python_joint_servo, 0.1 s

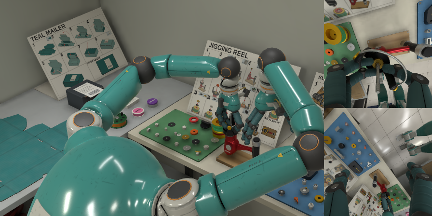R joints 134 67 -68 98 114 -107 -88, 481 -156 255, 1 0 -100, -90 43 0, 126, tips 0 -75 146, 12 74 147, -12 74 147. L joints 123 50 -74 85 -80 95 -36, 558 83 121, 0 0 -100, -16 -99 0, 13, tips 0 17 129, 12 -17 132, -12 -8 130. Torso joints 349. Base. Camera -537 -1011 1153, 51 69 -52, 77 -63 -8
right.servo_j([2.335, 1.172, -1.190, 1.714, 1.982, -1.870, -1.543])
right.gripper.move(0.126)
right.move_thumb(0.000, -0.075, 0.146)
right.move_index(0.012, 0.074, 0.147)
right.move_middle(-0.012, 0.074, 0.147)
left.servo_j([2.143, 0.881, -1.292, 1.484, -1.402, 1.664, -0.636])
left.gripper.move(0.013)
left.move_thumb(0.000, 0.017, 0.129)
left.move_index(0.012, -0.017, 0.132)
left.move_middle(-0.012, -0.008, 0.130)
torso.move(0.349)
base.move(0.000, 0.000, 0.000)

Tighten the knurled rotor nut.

right.servo_j([2.334, 1.171, -1.191, 1.710, 1.980, -1.870, -1.546])
left.servo_j([2.142, 0.873, -1.291, 1.464, -1.407, 1.666, -0.677])
left.gripper.move(0.000)
left.move_thumb(0.000, 0.001, 0.120)
left.move_index(0.012, 0.003, 0.121)
left.move_middle(-0.012, -0.001, 0.123)
